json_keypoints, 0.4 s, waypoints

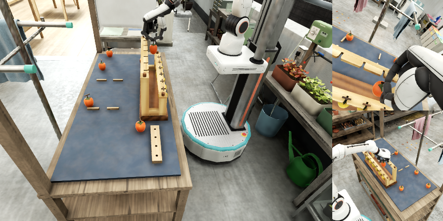R 606 152 1076, 1 8 -100, 98 -21 -1, 0, tips 25 55 155, 27 75 157, 9 64 89, -15 61 79, -31 59 73. Base. Camera 715 1221 1484, -15 -75 -64, -99 15 6
{"arm": {"points": [605.4, 142.9, 1195.3, 596.5, 154.0, 1075.7, 616.1, 149.9, 1075.6], "thumb": [24.7, 55.1, 154.6], "index": [26.7, 75.2, 156.9], "middle": [9.5, 63.7, 88.8], "ring": [-14.6, 61.0, 79.4], "little": [-31.0, 59.2, 72.6]}, "base": [0.0, 0.0, 0.000]}

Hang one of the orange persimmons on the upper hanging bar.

{"arm": {"points": [607.5, 147.0, 1180.8, 598.5, 159.2, 1061.4, 618.1, 155.3, 1061.2], "thumb": [25.7, 61.1, 151.5], "index": [27.7, 69.5, 153.8], "middle": [9.4, 64.0, 89.6], "ring": [-15.0, 61.5, 78.9], "little": [-30.1, 58.7, 73.2]}, "base": [0.1, 0.0, 0.000]}
